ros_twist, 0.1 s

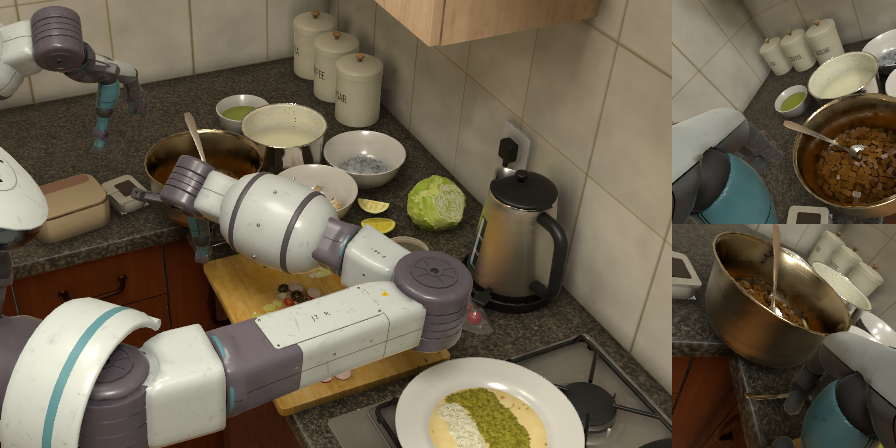R 663 -62 950, 1 -1 -100, 100 7 1, 14, tips 24 33 134, 26 80 135, 8 54 93. L 724 151 1135, 0 0 -100, -100 0 0, 119, tips 22 14 152, 30 -130 154, 6 -130 154. Camera -576 -716 2054, 76 25 -60, 34 -94 3

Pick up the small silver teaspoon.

right_twist: {linear: {x: 0.008, y: -0.012, z: 0.001}, angular: {x: 0.00, y: -0.02, z: 0.45}}
right_gripper: {position: 0.008}
right_thumb: {thumb_x: -0.002, thumb_y: 0.045, thumb_z: 0.001}
right_index: {index_x: 0.000, index_y: 0.000, index_z: 0.000}
right_middle: {middle_x: 0.000, middle_y: 0.000, middle_z: 0.000}
left_twist: {linear: {x: 0.000, y: 0.002, z: 0.000}, angular: {x: 0.00, y: 0.00, z: 0.00}}
left_gripper: {position: 0.119}
left_thumb: {thumb_x: 0.000, thumb_y: 0.000, thumb_z: 0.000}
left_index: {index_x: 0.000, index_y: 0.000, index_z: 0.000}
left_middle: {middle_x: 0.000, middle_y: 0.000, middle_z: 0.000}
